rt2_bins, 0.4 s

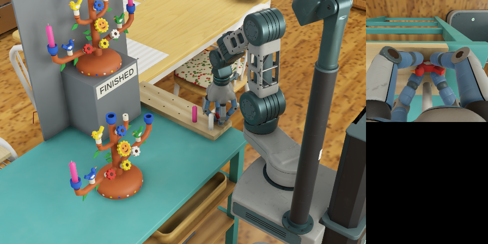R 424 -152 882, 0 0 -100, -70 71 0, 25, tips 0 -22 157, 21 0 157, 0 22 157, -21 0 158. Base. Camera -417 1143 2072, 49 -62 -62, -79 -61 -1

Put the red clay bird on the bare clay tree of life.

0 128 128 140 128 128 127 244 128 133 126 121 128 124 128 121 124 135 128 125 128 128 128
